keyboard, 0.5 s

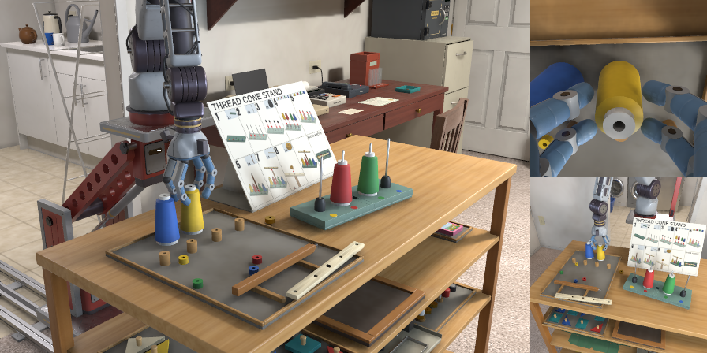R -171 466 1261, -1 100 0, 64 1 77, 40, tips 18 -28 146, 18 28 147, -18 28 146, -18 -28 146. Base. Camera 564, 0 32 95, 100 0 0

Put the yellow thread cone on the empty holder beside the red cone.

> x19 thumb 0 11 0 index 0 -10 0 middle 0 -11 0 ring 0 11 0
